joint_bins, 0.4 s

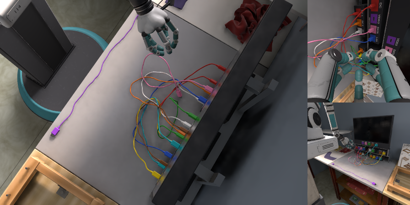R joints -31 42 126 61 -39 31, 564 144 237, 68 -24 -69, 22 -83 50, 31, tips 0 -24 147, 22 -7 146, 14 19 147, -14 19 146, -23 -7 146. Torso joints 875. Base. Camera 748 -244 1274, -11 19 -98, 85 53 1

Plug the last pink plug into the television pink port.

104 120 128 206 142 72 50 128 128 128 128 128 128 128 128 128 128 128 128 128 128 128 128 128 128 128
